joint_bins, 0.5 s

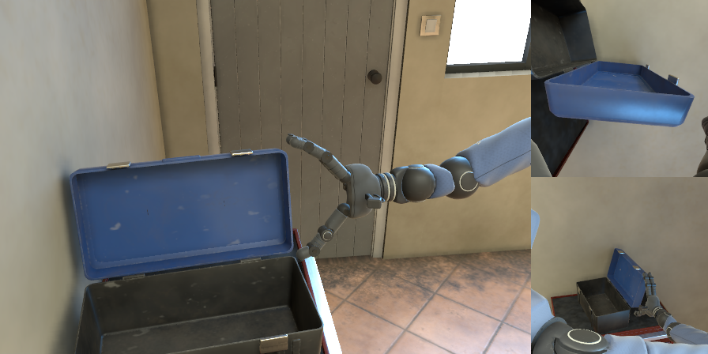R joints 71 47 -101 100 22 1 86, 919 -29 222, 61 79 0, 18 -13 97, 152, tips 0 -119 157, 15 117 161, -15 117 161. Torso joints 891. Camera 388 669 725, 58 -67 -46, -77 -64 -2

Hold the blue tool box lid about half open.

127 117 132 118 125 126 130 255 128 128 128 128 128 128 128 128 128 128
